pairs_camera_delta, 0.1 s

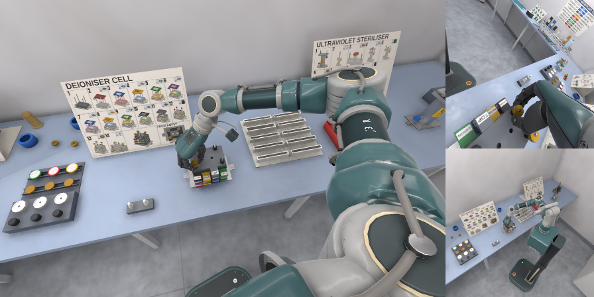R -94 50 675, 1 57 82, -79 50 -34, 16, tips 14 28 124, 24 59 125, 8 60 126, -10 40 58, -21 40 53. Base. Head -27 55. Camera 713, 0 -57 -82

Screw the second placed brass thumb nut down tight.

position x=+2 y=-1 z=+1 rotation rx=+0.4 ry=+12.4 rz=+18.8 grip=-15 thumb thumb_x=+3 thumb_y=+22 thumb_z=-8 index index_x=-2 index_y=-11 index_z=-4 middle middle_x=-2 middle_y=-15 middle_z=-7 ring ring_x=+0 ring_y=+1 ring_z=-2 little little_x=+0 little_y=+0 little_z=-1 | base forward=+0 left=+0 turn_left=+0.0
